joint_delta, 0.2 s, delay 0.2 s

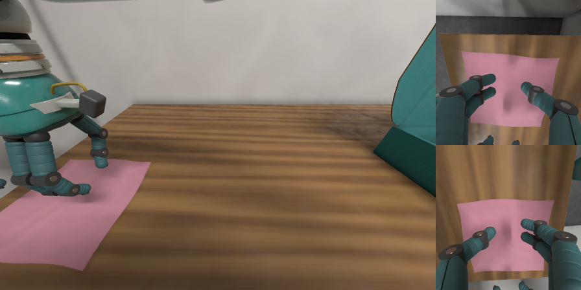R joints 92 -7 -70 60 76 -90 -94, 366 212 881, 0 0 -100, -100 4 0, 38, tips 0 -28 146, 12 27 146, -12 27 147. L joints 58 86 -61 116 -94 76 43, 376 355 881, -1 0 -100, 100 -4 -1, 38, tips 0 28 145, 12 -27 146, -12 -27 147. Torso joints 482. Base. Head 0 35. Camera 196 0 1054, 82 0 -57, 0 -100 0

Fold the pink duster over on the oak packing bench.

R494497498492498505499501t500500500i500500500m500500500 L495494497498492496503501t500500500i500500500m500499500 B500500500
